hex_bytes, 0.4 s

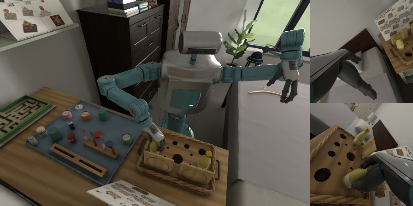R 32 663 437, -2 100 -1, 76 1 -65, 41, tips 16 17 124, 22 73 125, 5 73 126. L 557 384 541, 0 100 0, 2 0 100, 96, tips 15 12 123, 21 -106 124, 4 -106 125. Base. Camera 778, 3 66 75, 100 -4 0

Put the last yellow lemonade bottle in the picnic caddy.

7FE8007F78008008008257EB73C8238078848167FE871811800800800800800800000800800800800800800800800800800800800
